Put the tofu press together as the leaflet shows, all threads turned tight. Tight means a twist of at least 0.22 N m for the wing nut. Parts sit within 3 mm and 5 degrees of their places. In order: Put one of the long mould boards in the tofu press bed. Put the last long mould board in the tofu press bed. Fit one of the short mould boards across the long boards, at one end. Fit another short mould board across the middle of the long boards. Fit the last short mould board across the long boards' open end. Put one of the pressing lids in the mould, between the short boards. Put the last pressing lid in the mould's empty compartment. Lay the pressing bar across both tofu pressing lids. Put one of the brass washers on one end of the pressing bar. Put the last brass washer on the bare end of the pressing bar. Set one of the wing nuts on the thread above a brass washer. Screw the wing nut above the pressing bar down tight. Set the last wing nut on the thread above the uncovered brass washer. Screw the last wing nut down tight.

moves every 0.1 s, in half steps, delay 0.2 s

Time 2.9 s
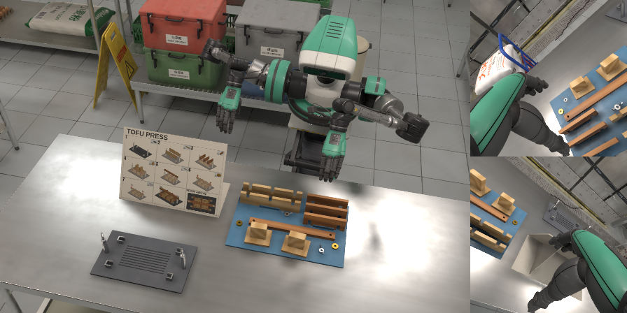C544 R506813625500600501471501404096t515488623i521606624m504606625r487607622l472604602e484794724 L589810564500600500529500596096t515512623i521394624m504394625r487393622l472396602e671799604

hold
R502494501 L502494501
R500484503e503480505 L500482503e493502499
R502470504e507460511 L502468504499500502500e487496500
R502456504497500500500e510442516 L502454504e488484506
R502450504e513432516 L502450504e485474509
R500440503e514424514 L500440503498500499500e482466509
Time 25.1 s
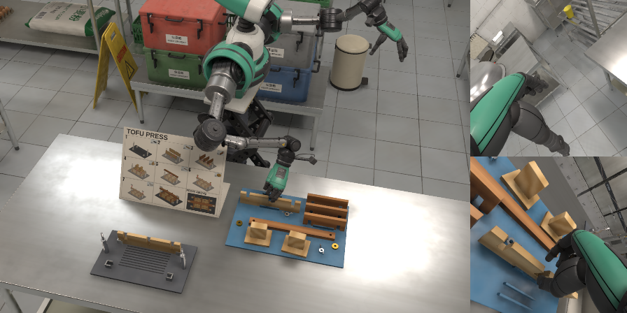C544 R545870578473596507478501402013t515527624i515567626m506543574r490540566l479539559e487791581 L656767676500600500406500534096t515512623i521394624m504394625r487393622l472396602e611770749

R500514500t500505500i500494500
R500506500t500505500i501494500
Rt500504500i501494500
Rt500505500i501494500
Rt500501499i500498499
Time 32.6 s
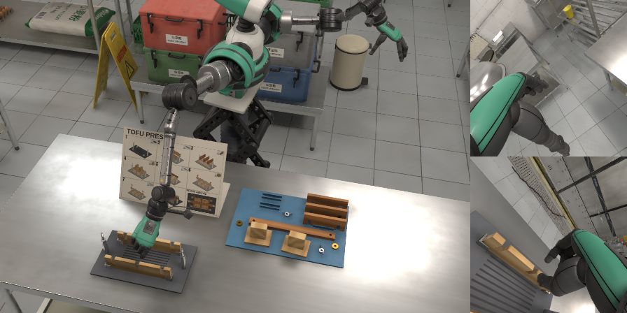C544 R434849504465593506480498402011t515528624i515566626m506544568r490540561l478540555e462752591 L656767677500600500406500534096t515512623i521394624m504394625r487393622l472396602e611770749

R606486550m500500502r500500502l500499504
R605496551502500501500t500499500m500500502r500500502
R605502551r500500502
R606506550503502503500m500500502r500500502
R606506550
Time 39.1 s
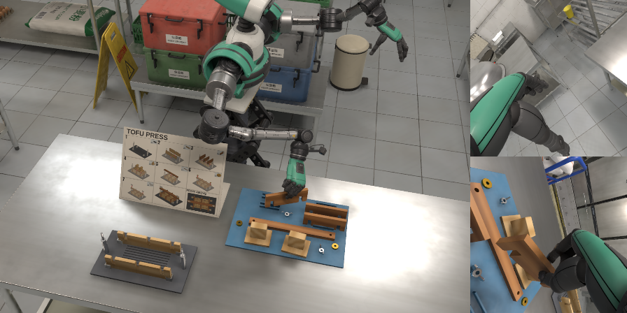C544 R547843555454588485531500405002t515534624i516556626m507545563r490543556l478542551e483776579 L656767676500600500406500534096t515512623i521394624m504394625r487393622l472396602e611770749

R396488454500468500500e380448560
R394488456500468500500
R394486456500470500500
R393490454500470500500
R396488454500470500500
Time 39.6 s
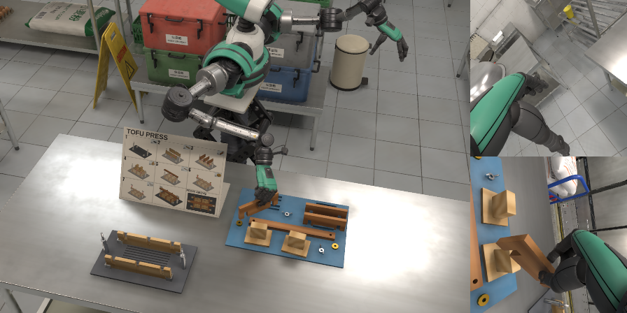C544 R523840544459588475554501416002t515534624i516556626m507545563r490543556l478542551e454762595 L656767676500600500406500534096t515512623i521394624m504394625r487393622l472396602e611770749

R396488454500468500500
R397490455500468500500
R396490454501468498500
R397490455501470498500
R396490454501470498500
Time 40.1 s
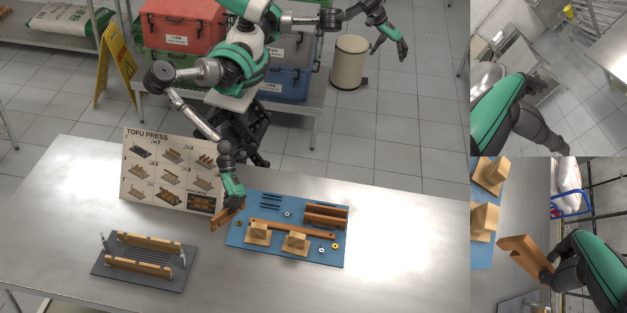C544 R494837531469588464576501436002t515534624i516556626m507545563r490543556l478542551e442748613 L656767677500600500406500534096t515512623i521394624m504394625r487393622l472396602e611770749

R398494454501468498500
R398494451501468498500
R398500451500468497500
R397508453500470497500
R397522455501470498500
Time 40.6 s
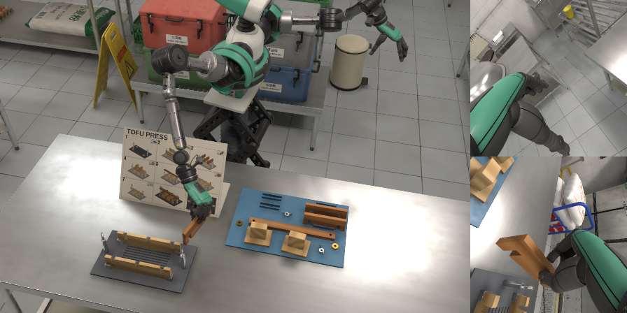C544 R470835520479588458590500456002t515534624i516556626m507545563r490543556l478542551e455733608 L657767677500600500406500534096t515512623i521394624m504394625r487393622l472396602e611770749

R402536459500472500500
R421556467500478500500
R443568475498484499500
R471564485499490502500
R489550491
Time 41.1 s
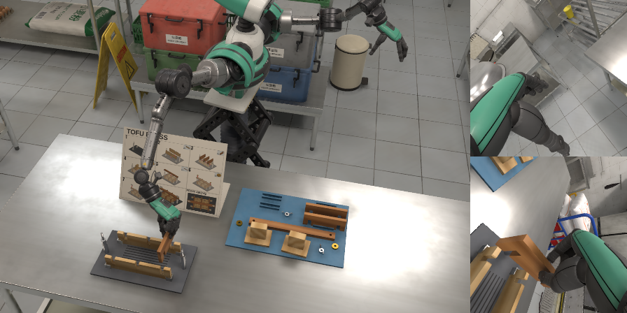C544 R448846511490589455597500477002t515534624i516556626m507545563r490543556l478542551e456753595 L656767676500600500406500534096t515512623i521394624m504394625r487393622l472396602e611770749

R498528499499500502500
hold
hold
hold
hold
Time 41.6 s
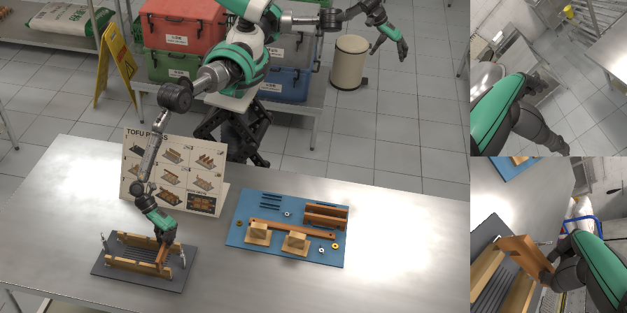C544 R447853510490588454598500479002t515534624i516556626m507545563r490543556l478542551e457759592 L656767677500600500406500534096t515512623i521394624m504394625r487393622l472396602e611770749

hold
R504504498502500501500
R508510499502502504500
R507512501
R503512500
R500518500
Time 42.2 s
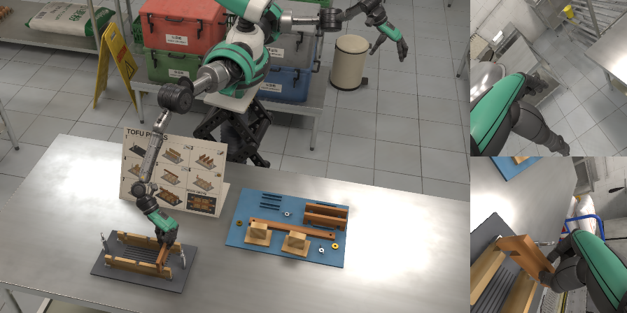C544 R448855510488589455598502478002t515534624i516556626m507545563r490543556l478542551e458759592 L656767676500600500406500534096t515512623i521394624m504394625r487393622l472396602e611770749

R500524500
R500530500i502490497
R500536500
R500538500
R502538501
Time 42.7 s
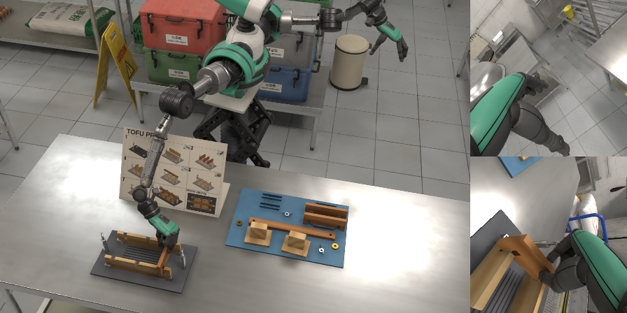C544 R448861510488589455598502478002t515534624i517556626m507545563r490543556l478542551e459765590 L656767676500600500406500534096t515512623i521394624m504394625r487393622l472396602e611770749

R502536501e539532475
R499534502502500501500e562540465
R496526505e546532475
R497512503500502500500
hold
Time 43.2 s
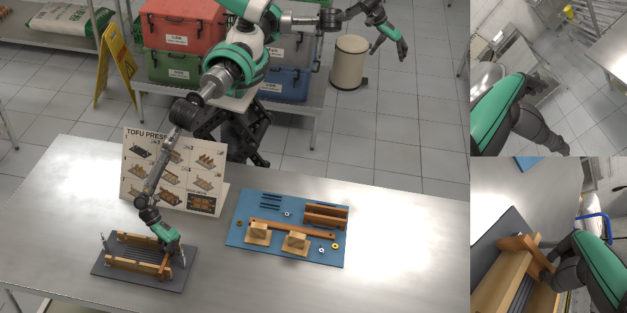C544 R448870510488589455598502479001t515534624i517556626m507545563r490543556l478542551e468774584 L657767676500600500406500534096t515512623i521394624m504394625r487393622l472396602e611770749

hold
R500502500t501508497i501492497
Rt500503499i500497499
R500500500t500499500i500501500
R500496500t500499500
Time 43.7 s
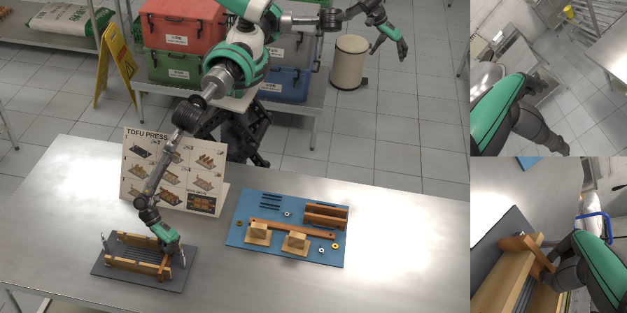C544 R448870510488589455598502478002t515534624i516557626m507545563r490543556l478542551e468774584 L656767677500600500406500534096t515512623i521394624m504394625r487393622l472396602e611770749

R499476502t500498500i500501500e495474503 Le500498500
R500450500t500498500i500502500e488448508
R504420501500502500500t500495500i499506499m500500501r500500501l500500501e481418518
R517404504501504498500i499508499m500498504r500500503l501498503
R540402511507510498500t501498500i499506499m500497505r500499503l501497504
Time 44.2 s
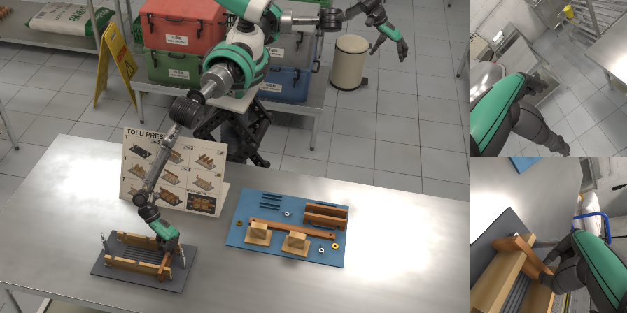C544 R448859510487589455597502477009t514529624i516562626m507545564r490543557l478542552e466764586 L656767676500600501406500534096t515512623i521394624m504394625r487393622l472396602e611769749

R561410516510516498500m500500505r500498506l500499504
R579430520511522496500m500500504r500499504l500500503
R588452525512526494500i500499500r500500504l500500503
R590474526512526494500m500500502r500500502
R588486525511526493500t500499500m500500502r500499503l501499503
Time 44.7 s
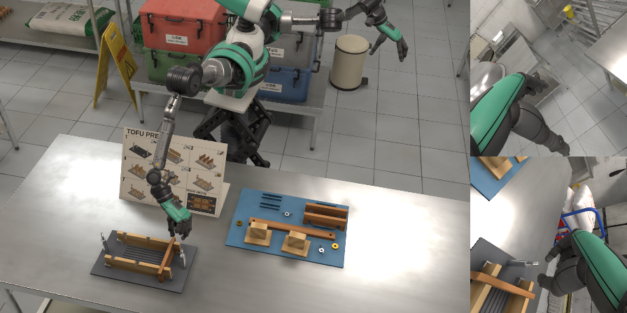C544 R463842514483592464593502462012t515528624i515567625m507543570r490541563l478540557e467739594 L656767677500600500406500534096t515512623i521394624m504394625r487393622l472396602e611770749

R588496525512528492500m500500502r500500502l501500501
R587500526512528492500m499500502r500500502l501500501
R587506526512526492500m499500502
R587508526509526492500i500501500m500501502
R587510526509526492500
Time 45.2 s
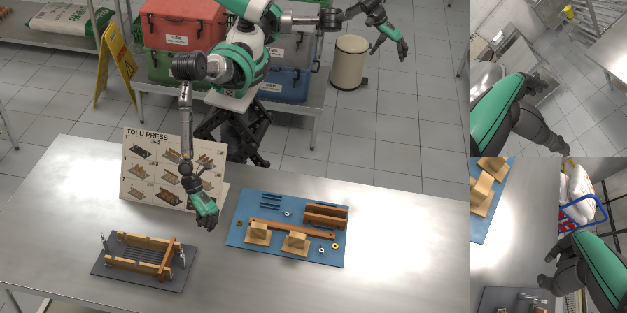C544 R488841522482596479579501439012t515527624i515566625m506543573r490541566l479539560e471731598 L656767676500600500406500534096t515512623i521394624m504394625r487393622l472396602e611770749

R587510526509526492500
R586508524510528490500
R586508524509528489500
R586508524506526489500
R586508524506526489500
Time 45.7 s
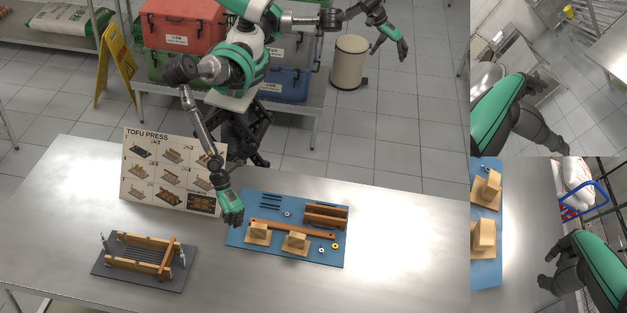C544 R508844528486598490564501423013t515527624i515567625m507544574r490541566l479539560e459740599 L656767676500600500406500534096t515512623i521394624m504394625r487393622l472396602e611770749

R585508525506528489500
R585510525506528489500t500499500
R587510526506528489500
R585510525504528488500
R584510527504526488500
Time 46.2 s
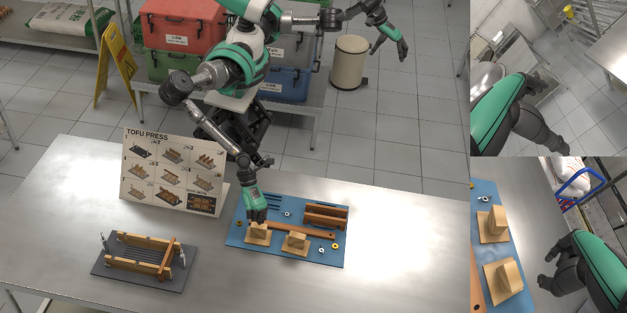C544 R531847535494600498544501410014t515527624i515567625m507544574r490541566l479539560e460753592 L656767677500600500406500534096t515512623i521394624m504394625r487393622l472396602e611770749

R584512527504526488500i500501500
R584512527503528487500
R585512528503528487500
R585512528503526487500
R584512527503526487500t500499500
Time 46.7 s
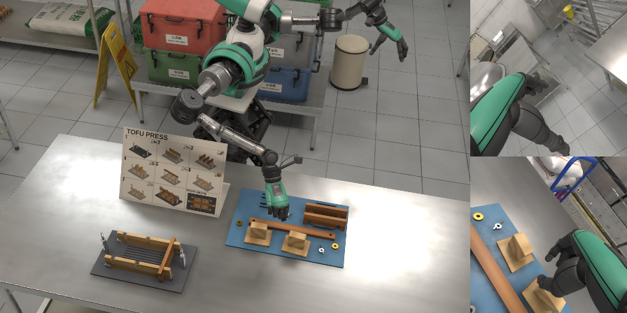C544 R553851542505600502521501402014t515527624i515568625m507544575r490541566l479539560e470766584 L656767676500600500406500534096t515512623i521394624m504394625r487393622l472396602e611770749

R584512527500528487500
R584514527500528487500
R585518528500528487500
R585520528500528487500
R583524528497526487500
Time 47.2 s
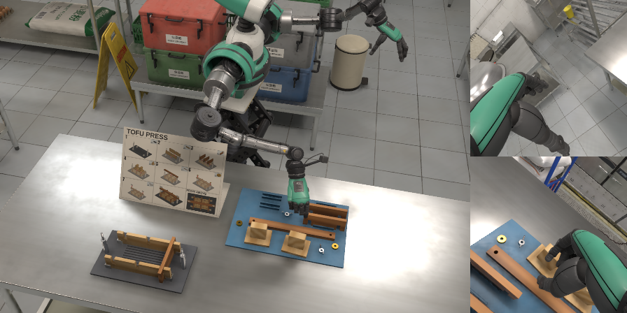C544 R575855548516599500497501400015t515526624i515568625m507544575r490541566l479539560e487780579 L656767676500600500406500534096t515512623i521394624m504394625r487393622l472396602e611770749

R574528526497522487500
R552534519499516492500
R531536510499510494500
R512524504
R503510503498502499500
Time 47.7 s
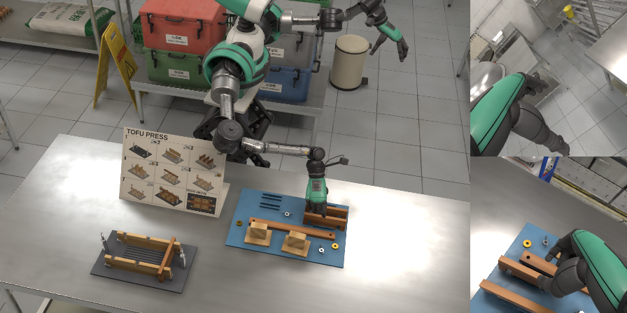C544 R592863554524597496480500402015t515526624i516568625m507544575r490541566l479539560e503792580 L657767676500600500406500534096t515512623i521394624m504394625r487393622l472396602e611770749

hold
hold
R500512503
R500526503502500501500e507502501
R500534503
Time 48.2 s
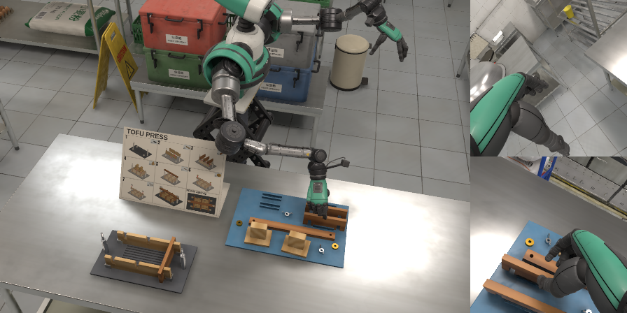C544 R592865554524597495479500402015t515526624i516568625m507544575r490541566l479539560e504793580 L656767677500600500406500534096t515512623i521394624m504394625r487393622l472396602e611770749

R502530501t500502500i499499500
R500530503t500505500i499496500
R499526502i500496500
R499516502t500504500i500496500
Rt500504500i500496500
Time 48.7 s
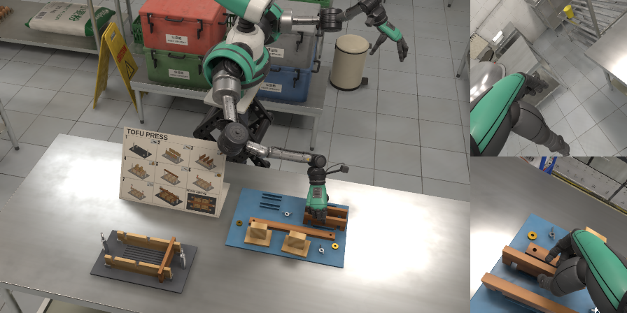C544 R592873554523597495479500402010t515530624i515565625m507544575r490541566l479539560e507795581 L656767676500600500406500534096t515512623i521394624m504394625r487393622l472396602e611770749

Ri500496500
Rt500504500i501495500
Rt500504500i501495500
Rt500504500i501495500
Rt500502499i500497499r500500499
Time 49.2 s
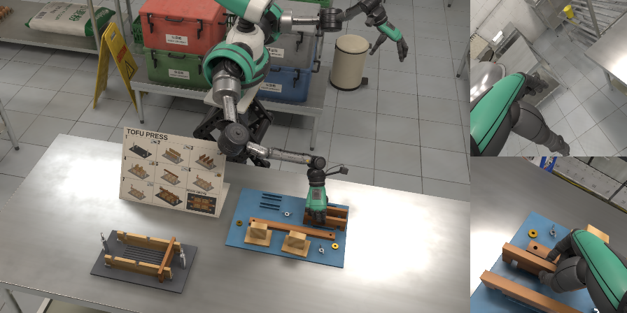C544 R592873555524597495479500402002t515534624i516559626m507544575r490541566l479539560e507796581 L656767676500600500406500534096t515512623i521394624m504394625r487393622l472396602e611770749

Rt501507497i501494497m500500498r500500498l500500498
R500496500t501510496i501491496m500500497r500500497l501500497
R500480500m500500497r500500497
R498458499m500500497r500500497l501501497
R488436498500502500500m500500497r500500497
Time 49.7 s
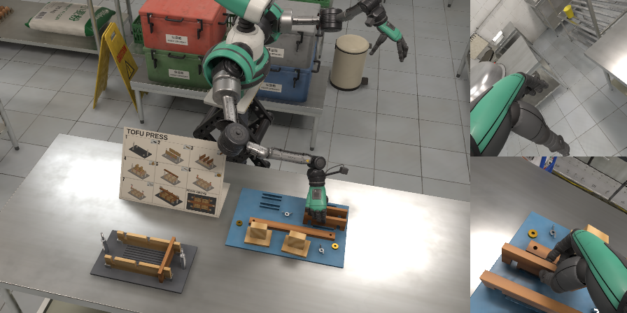C544 R592871554524597495479500402000t515536624i516558625m507544572r490540563l479539557e506795581 L656767676500600500406500534096t515512623i521394624m504394625r487393622l472396602e611770749

R474424494500506500500t501508498m500500497r500500497l500500498
R450418488500512500500m500500497r500500497l500500498
R426424484500520500500
R405438480500524500500m500500497r500501497l500501498
R395454477499528502500
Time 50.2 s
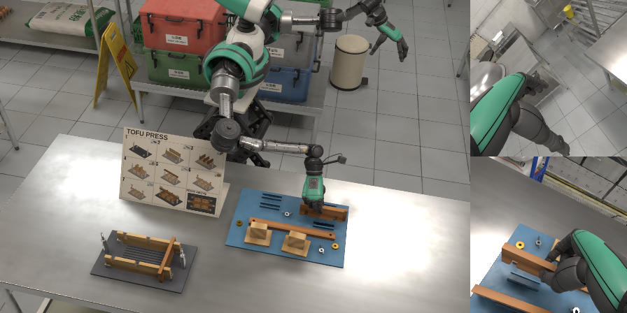C544 R583854552523597493471500404001t515535624i516558625m507544567r490540559l479540553e496786579 L656767676500600500406500534096t515512623i521394624m504394625r487393622l472396602e611770749

R389466475499530502500m500500497l500501498
R388474474500530503500
R386482472500530503500m500501498r500501499l500501499
R386486472499532502500
R385488474500532500500
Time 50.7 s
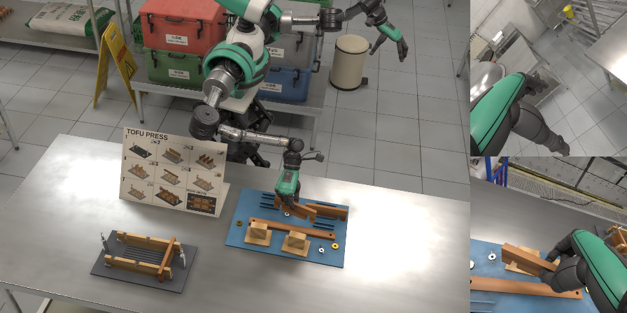C544 R552845545520597486445499416001t515535624i516558625m507545563r490542556l478542551e479773580 L656767676500600500406500534096t515512623i521394624m504394625r487393622l472396602e611770749

R386488475502532501500e445456527
R386488475500532503500
R388488474499530502500
R386488472499530502500
R388488474500532503500
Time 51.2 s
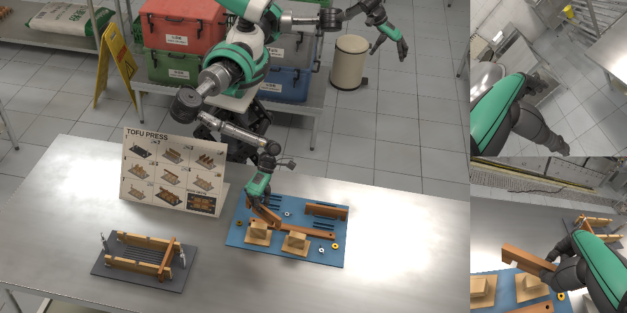C544 R526842539515597481426498432001t515535624i516558625m507545563r490542556l478542551e464760588 L656767676500600500406500534096t515512623i521394624m504394625r487393622l472396602e611770749

R388488474500532503500
R388488474499530502500
R388488474499530502500
R388488474499532502500
R388488474500532503500
